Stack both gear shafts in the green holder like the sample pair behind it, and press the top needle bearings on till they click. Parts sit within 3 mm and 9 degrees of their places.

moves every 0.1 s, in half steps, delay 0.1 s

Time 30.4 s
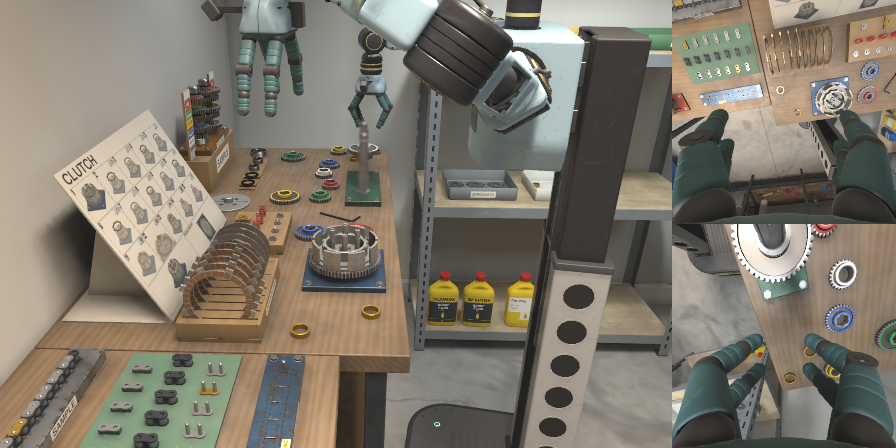C525 R531604653500600499405501530042t519471631i519529631m481529631r481471631e607545650 L480541452500600500524500597112t519566631i519434631m481434631r481566631e536521412

R532570631
R532570631
R530570631
R530568626
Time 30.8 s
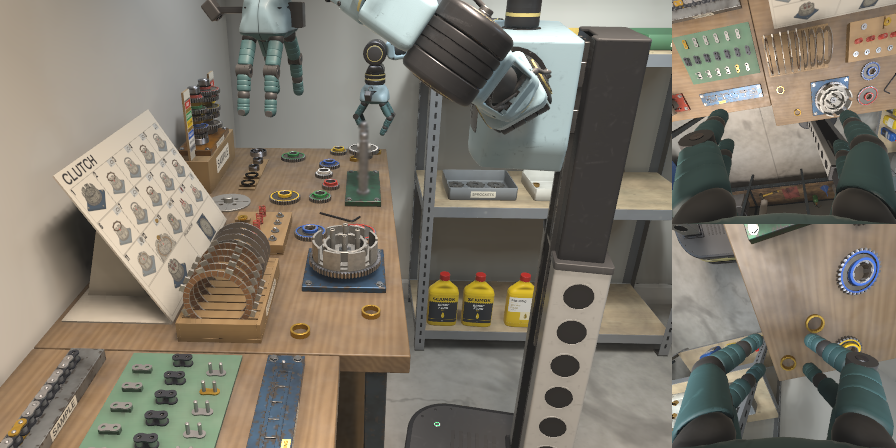C525 R535615672500600498405501530042t519471631i519529631m481529631r481471631e606546650 L480541452500600500524500597112t519566631i519434631m481434631r481566631e536521412

R525560604
R519548579
R513530548
hold
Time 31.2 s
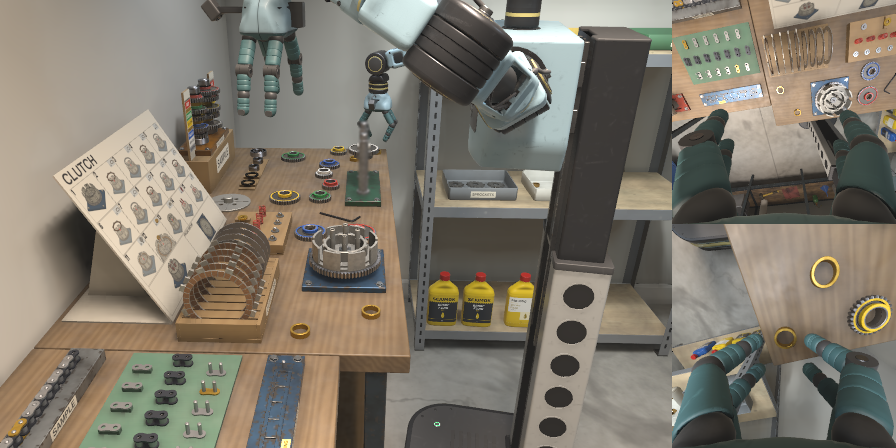C525 R539624688500600499405501530042t519471631i519529631m481529631r481471631e601546650 L480541452500600500524500597112t519566631i519434631m481434631r481566631e536521412

R503506508
hold
hold
hold
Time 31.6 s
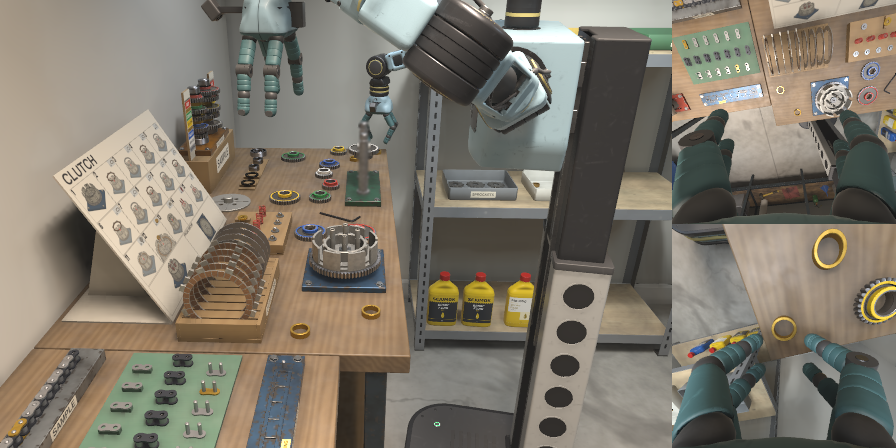C525 R539626690500600500405500530042t519471631i519529631m481529631r481471631e600547650 L480541452500600500524500597112t519566631i519434631m481434631r481566631e536521412

R501516498
R502532496
R502544496
R502544496
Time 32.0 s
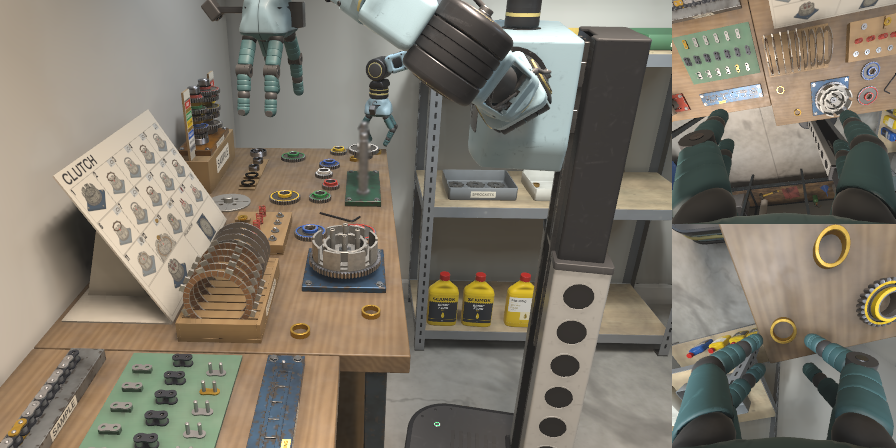C525 R539629690500600500405500530042t519471631i519529631m481529631r481471631e599547650 L480541452500600500524500597112t519566631i519434631m481434631r481566631e536521412

R501532498502498501500
R501520498t500505500i500495500m500495500r500505500
R501508498502496501500
R501504498500496500500t500505500
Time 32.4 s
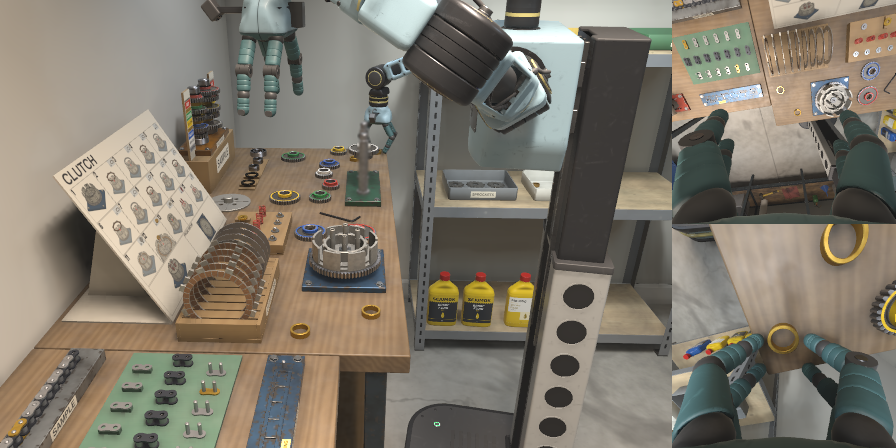C525 R539634690500600500404500529036t519473631i519526631m481526631r481474631e597548650 L480541452500600500524500597112t519566631i519434631m481434631r481566631e536521412

Rt500505500i500495500m500495500r500505500
Rt500504499i500494499m500494499r500506499
Rt500517494i500476491m500476491r500524491
Rt500527488i500463480m500463480r500537480
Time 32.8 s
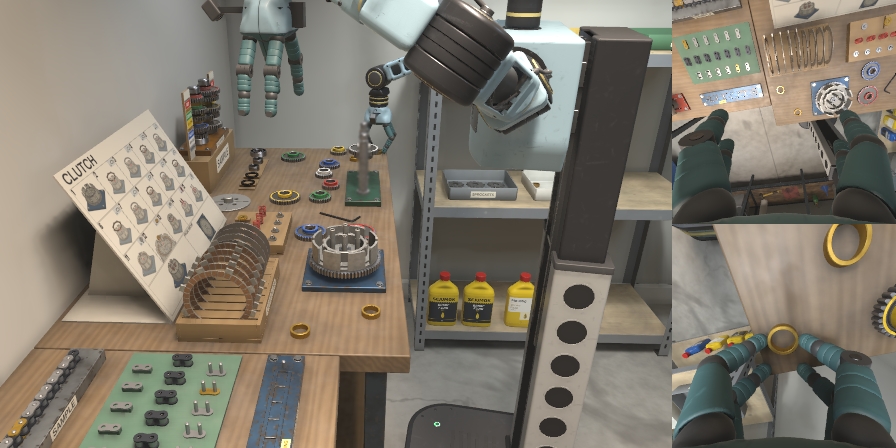C525 R539634690500600500404500528028t519477630i519522630m481517629r481483629e597548650 L480541452500600500524500597112t519566631i519434631m481434631r481566631e536521412

Rt500527488i500462479m500467481r500533481
Rt500523491i500466483m500484491r500516491
Rt500519494i500471488m500490496r500510496
Rt500515495i500476491m500494498r500506498
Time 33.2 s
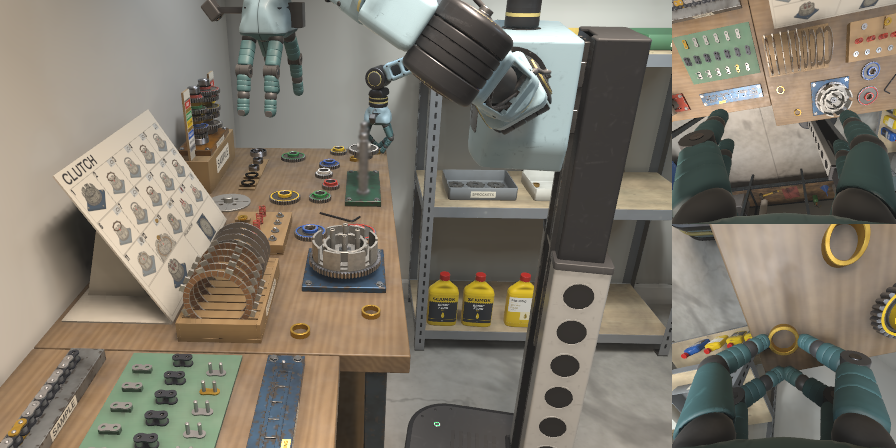C525 R539634690500600500404500528026t519479630i519521630m481506625r481494625e597548650 L480541452500600500524500597112t519566631i519434631m481434631r481566631e536521412

Rt500513497i500479493m500497500r500503500
Rt500510498i500483495m500500501r500499501
R503498499t500507499i500488497m500505502r500495502
R502482496t500505499i500491498m500507502r500493502
R500464487t500504499i500493498m500508502r500492502
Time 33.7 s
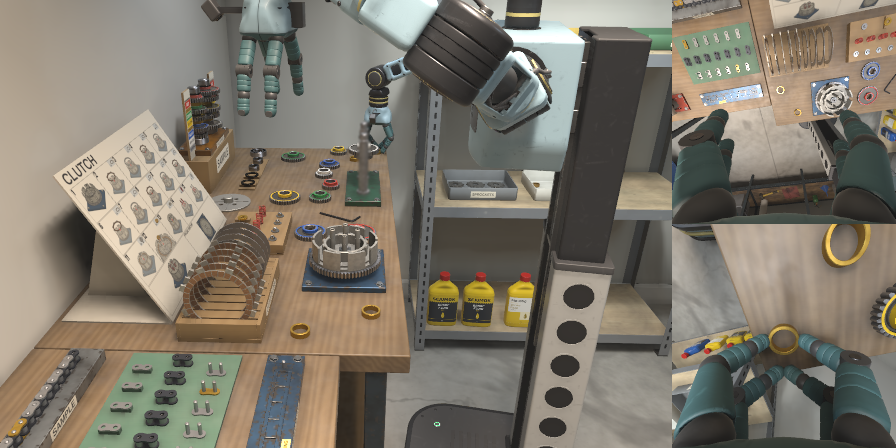C525 R539634690500600500404500528028t519478631i519522631m481508627r481491627e597548650 L480541452500600500524500597112t519566631i519434631m481434631r481566631e536521412

R492442459t500503499i500494498m500507502r500493502
R488426426500502500500t500503500i500495499m500506502r500494502
R481414397500504500500t500505499i500491498m500501501r500499501
R477408382500506500500t500508498i500486496m500495498r500506498
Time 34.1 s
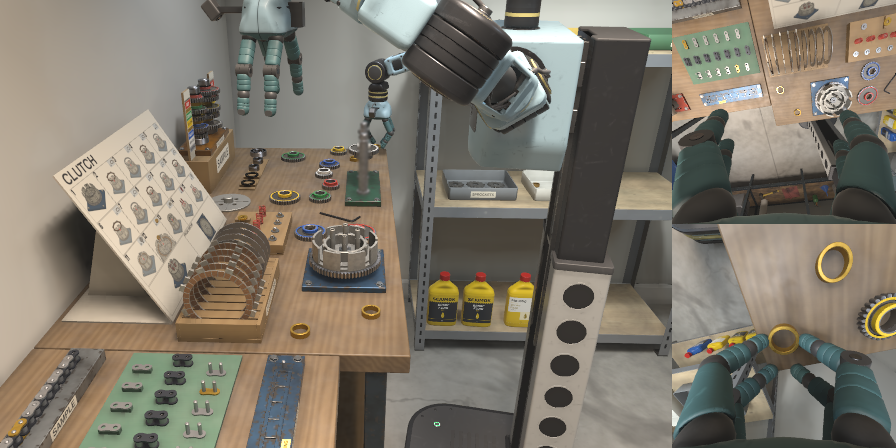C525 R537626684500600500404500528029t519477631i519523631m481516630r481484629e604546650 L480541452500600500524500597112t519566631i519434631m481434631r481566631e536521412

R476406375500506500500t500509498m500493498
R475406372500506500500t500508498i500488497m500496499r500504499
R476406370498506499500t500506499i500491498m500501501r500499501
R476406370498506499500t500504499i500493499m500504502r500495502
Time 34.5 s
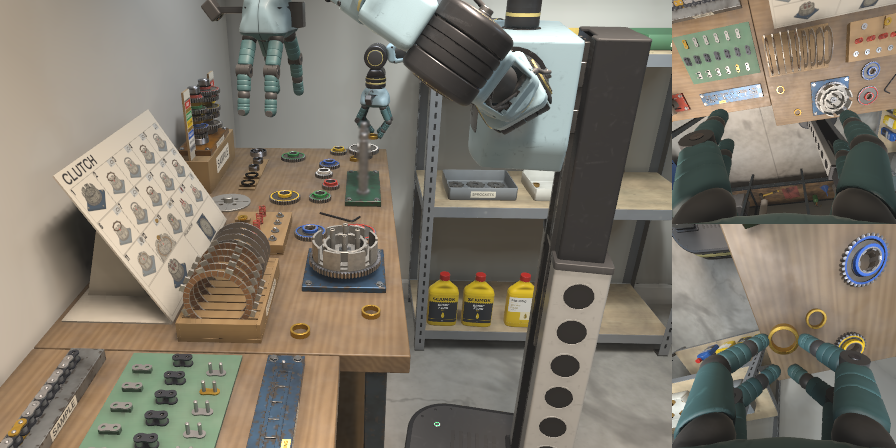C525 R533612665500600501405499531028t519478631i519522631m481511628r481489628e608545650 L480541452500600500524500597112t519566631i519434631m481434631r481566631e536521412

R476406370498506499500i500494498m500505501
R477408368498506499500t500503499i500495498m500505501r500495501
R478408371498506499500i500495499m500504501r500496501
R478414371498506499500t500502500i500496499m500503501r500496501
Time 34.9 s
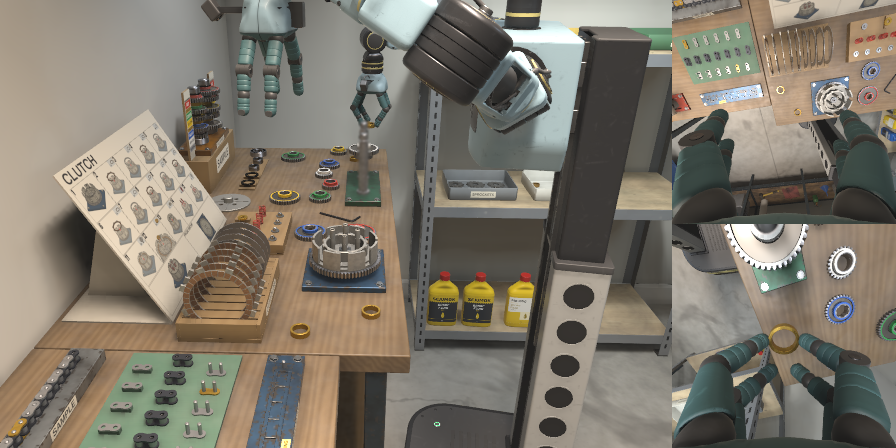C525 R529598646500600501406499534029t519478631i519523631m481516630r481484630e605544650 L480541452500600500524500597112t519566631i519434631m481434631r481566631e536521412

R480434376498506499500t500503499i500493498m500501500r500499500
R480460385498506499500t500505499i500491498m500497499r500503499e445480501
R486492416m500497499e459484499
R493518448t500506499i500490498m500496499r500504499
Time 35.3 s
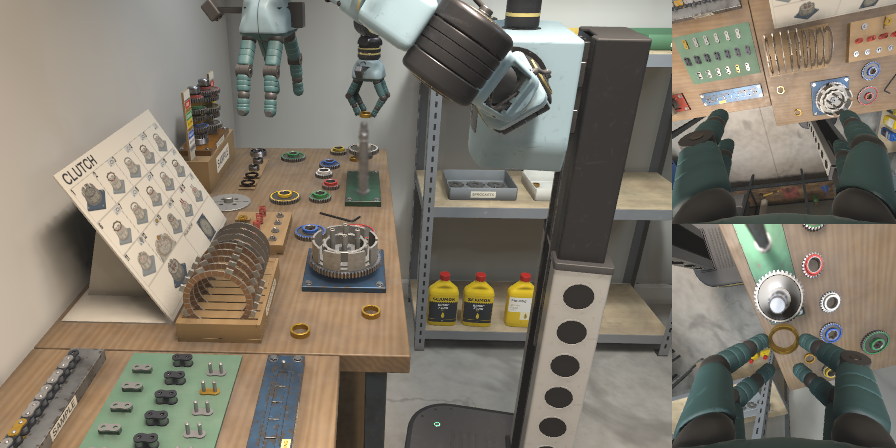C525 R526588628500600501407499537029t519477631i519522631m481517630r481483630e598541650 L480541452500600500524500597112t519566631i519434631m481434631r481566631e536520412

R497530477m500498499
R502530492t500505499i500492498m500501500r500499500
Rt500504499i500494499m500502501r500498501
R503512499t500503499i500495499m500503501r500497501
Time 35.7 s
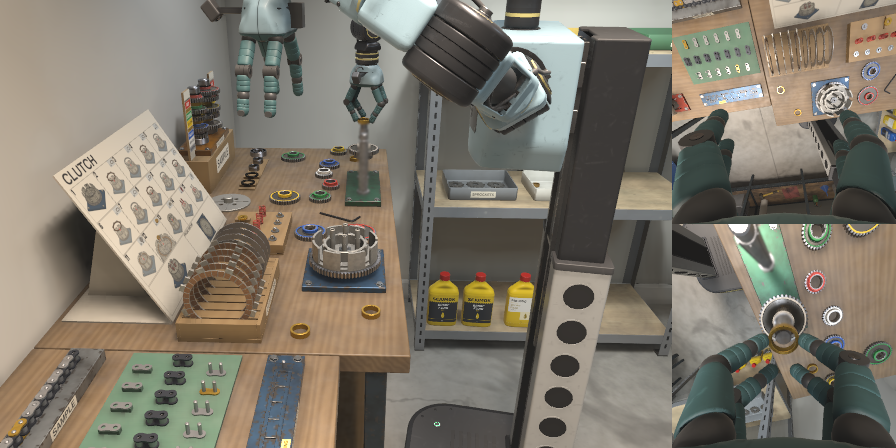C525 R525592623500600500407500538029t519477631i519522631m481515629r481485629e597541650 L480541452500600500524500597112t519566631i519434631m481434631r481566631e536521412

Ri500496499m500503501r500497501
Rm500503501r500497501
Rt500502500i500496499
Ri500496499
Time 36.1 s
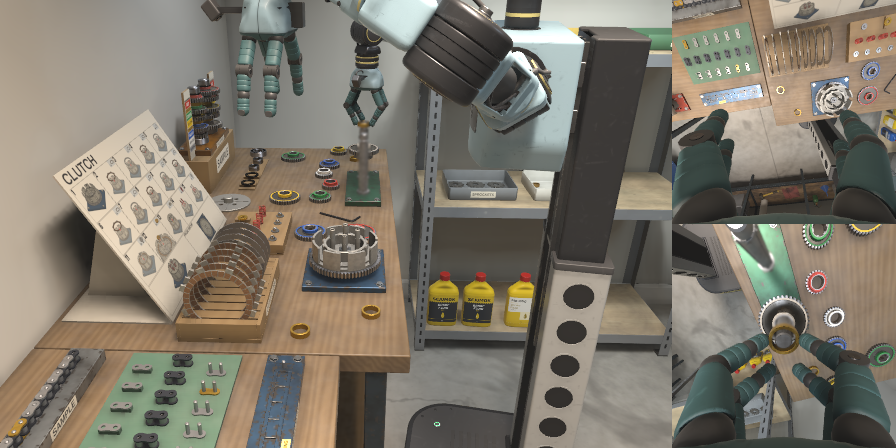C525 R525593623500600500407500538029t519477631i519523632m481518630r481482630e597541650 L480541452500600500524500597112t519566631i519434631m481434631r481566631e536521412

Rm500501500r500499500
R503502499t500502499m500501500r500499500
R503508499
R503510499i500497499m500501500r500499500
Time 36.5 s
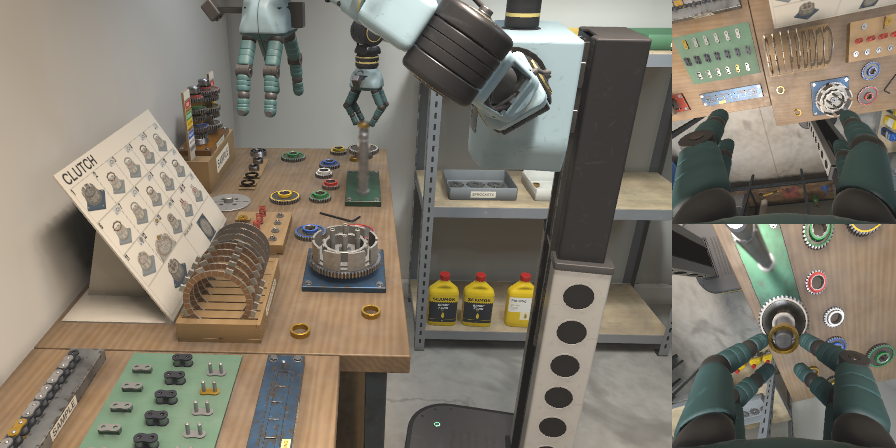C525 R525594623500600500407500538030t519477631i519523632m481519631r481481631e597542650 L480541452500600500524500597112t519566631i519434631m481434631r481566631e536521412

R502510501t500503499i500494498m500499499r500501499
R502508501t500507498i500489497m500494498r500506498
R500504500t500509498i500486496m500491497r500510497
R503502499t500510497i500484494m500489496r500511496
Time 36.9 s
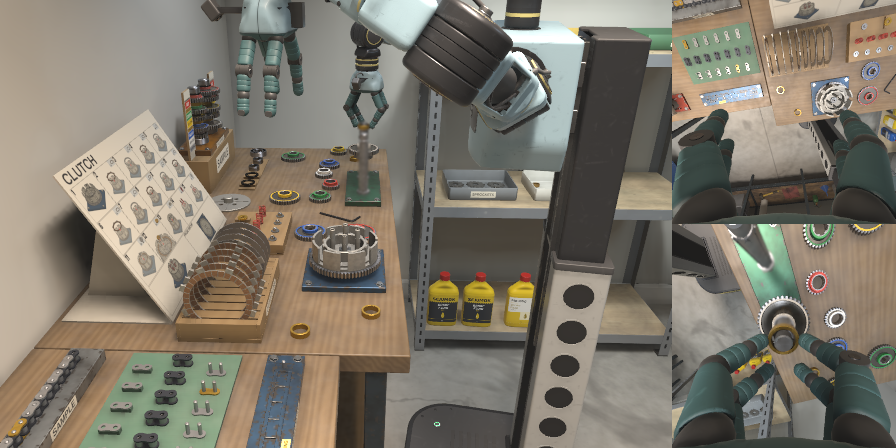C525 R525595623500600500407500538028t519477631i519522631m481517629r481483630e597542650 L480541452500600500524500597112t519566631i519434631m481434631r481566631e536521412

R505500498i500485495m500493498r500507498
R504500500t500507498i500488496m500499500r500500501
R504500502t500505499i500491498m500505502r500495502
R501502503t500504499i500493498m500507502r500493502
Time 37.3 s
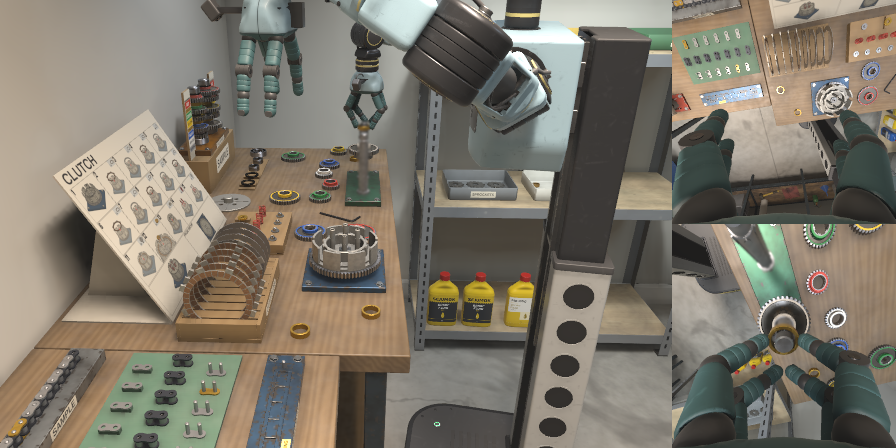C525 R525595623500600500407500538028t519478631i519522631m481509627r481490628e597542650 L480541452500600500524500597112t519566631i519434631m481434631r481566631e536521412

R502504501t500503499i500494498m500507502r500493501
Ri500495499m500505502r500495502
Rm500503501r500497501
Rt500507499i500490497m500497499r500503499
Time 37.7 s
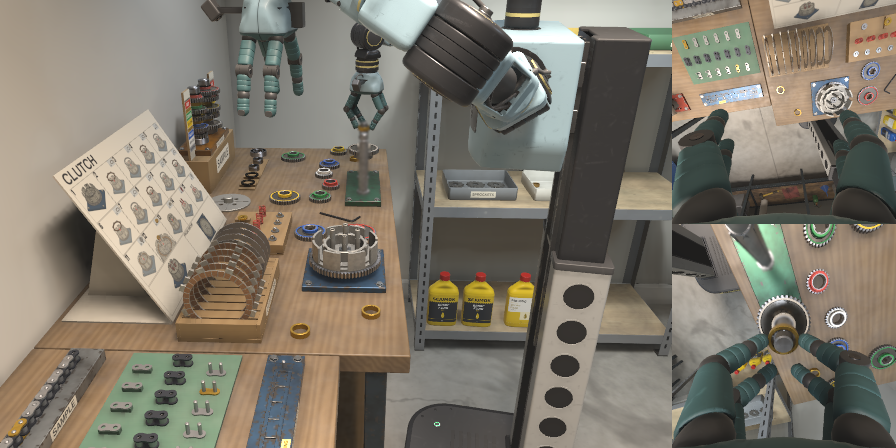C525 R525596623500600500407500538029t519477631i519522631m481517630r481483630e597542650 L480541452500600500524500597112t519566631i519434631m481434631r481566631e536521412

Rt500509498i500485495m500492497r500508497
hold
Rt500508498i500487496m500497499r500504499
R503502499t500505499i500491498m500503501r500497501
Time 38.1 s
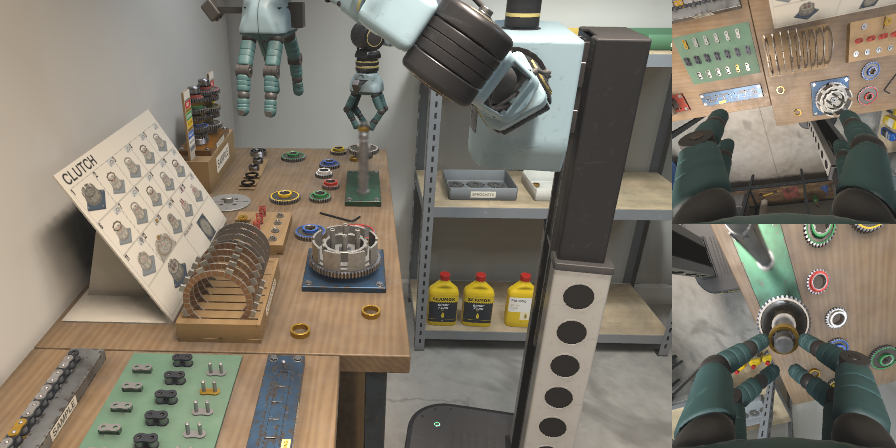C525 R525596623500600500407500538028t519478631i519522631m481510628r481489628e597542650 L480541452500600500524500597112t519566631i519434631m481434631r481566631e536521412

R503518499t500504499i500493498m500506502r500494502
R503538499t500503499i500494498m500506502r500494502
R503554499i500495499m500505502r500495502
R503558499t500502500i500496499m500502501r500498501
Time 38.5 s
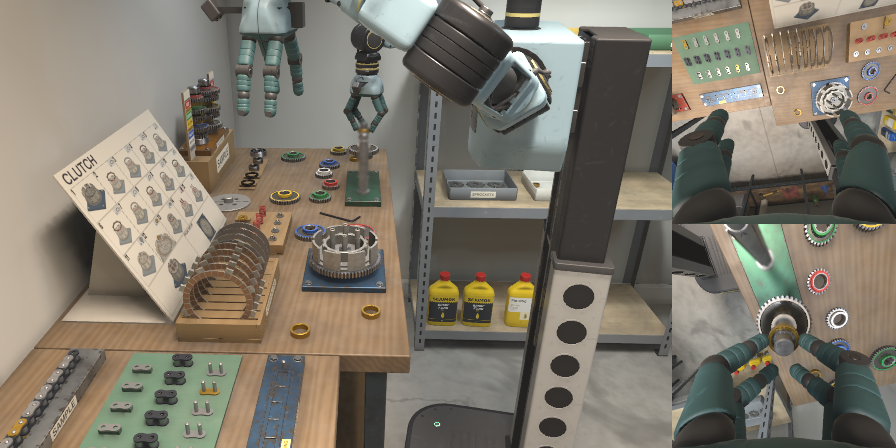C525 R525599623500600500407500538029t519477631i519522631m481516629r481484629e597543650 L480541452500600500524500597112t519566631i519434631m481434631r481566631e536521412

R502546501t500501500i500499500m500499500r500501500
Rt500499500i500501500m500498499r500501499
Rt500497500i500503500m500501499r500499499
Rt500495500i500505500m500504500r500496500
